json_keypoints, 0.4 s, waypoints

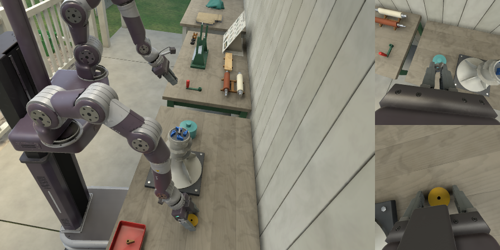R 531 -284 21, 57 -12 -82, -21 -98 0, 73. L 421 241 362, 61 9 -79, -3 -99 -14, 17. Base. Camera 424 -764 988, 6 74 -67, 100 -1 8
{"right": {"points": [463.3, -269.9, 118.9, 540.7, -238.9, 20.9, 521.4, -329.8, 21.0]}, "left": {"points": [348.1, 230.2, 456.1, 420.5, 223.3, 359.0, 421.7, 259.5, 364.2]}, "base": [0.0, 0.0, 0.000]}

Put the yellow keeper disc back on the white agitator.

{"right": {"points": [462.9, -269.5, 118.3, 536.8, -255.4, 20.3, 524.6, -312.7, 20.3]}, "left": {"points": [348.0, 230.3, 456.1, 420.7, 231.6, 360.1, 421.4, 251.3, 363.0]}}
